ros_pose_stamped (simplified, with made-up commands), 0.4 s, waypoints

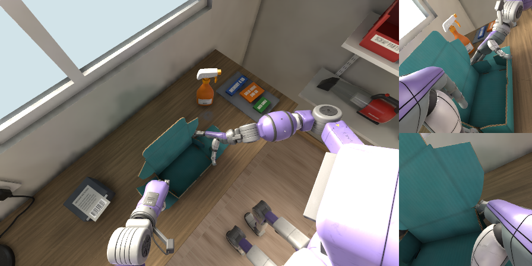R 530 35 846, -10 88 -46, 99 4 -13, 96, tips 23 -36 108, 22 129 109, 3 126 112, -17 142 101. L 468 240 948, 7 -6 -100, -65 76 -9, 22, tips 15 -21 124, 15 -73 126, 6 -44 74, -10 -41 66. Base. Camera 359 191 1577, 30 -27 -92, -64 -77 1
right_pose: {position: {x: 0.5300, y: 0.0350, z: 0.8463}, orientation: {x: -0.615, y: -0.595, z: -0.317, w: 0.409}}
right_gripper: {position: 0.0960}
right_thumb: {thumb_x: 0.0232, thumb_y: -0.0356, thumb_z: 0.1076}
right_index: {index_x: 0.0220, index_y: 0.1287, index_z: 0.1092}
right_middle: {middle_x: 0.0034, middle_y: 0.1263, middle_z: 0.1115}
right_ring: {ring_x: -0.0167, ring_y: 0.1417, ring_z: 0.1011}
left_pose: {position: {x: 0.4677, y: 0.2395, z: 0.9477}, orientation: {x: -0.346, y: 0.937, z: -0.042, w: 0.021}}
left_gripper: {position: 0.0224}
left_thumb: {thumb_x: 0.0148, thumb_y: -0.0209, thumb_z: 0.1240}
left_index: {index_x: 0.0150, index_y: -0.0728, index_z: 0.1255}
left_middle: {middle_x: 0.0064, middle_y: -0.0437, middle_z: 0.0742}
left_ring: {ring_x: -0.0099, ring_y: -0.0406, ring_z: 0.0664}
base: {forward: 0.0000, left: 0.0000, turn_left: 0.000}

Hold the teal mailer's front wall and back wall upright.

right_pose: {position: {x: 0.5312, y: 0.0349, z: 0.8419}, orientation: {x: -0.612, y: -0.599, z: -0.322, w: 0.404}}
right_thumb: {thumb_x: 0.0149, thumb_y: -0.0322, thumb_z: 0.1096}
right_index: {index_x: 0.0217, index_y: 0.1272, index_z: 0.1096}
right_middle: {middle_x: 0.0033, middle_y: 0.1263, middle_z: 0.1115}
left_pose: {position: {x: 0.4677, y: 0.3263, z: 0.9535}, orientation: {x: -0.266, y: 0.940, z: -0.207, w: 0.061}}
left_gripper: {position: 0.0223}
left_thumb: {thumb_x: 0.0143, thumb_y: -0.0209, thumb_z: 0.1246}
left_index: {index_x: 0.0148, index_y: -0.0731, index_z: 0.1253}
left_middle: {middle_x: 0.0065, middle_y: -0.0439, middle_z: 0.0745}
left_ring: {ring_x: -0.0099, ring_y: -0.0406, ring_z: 0.0665}
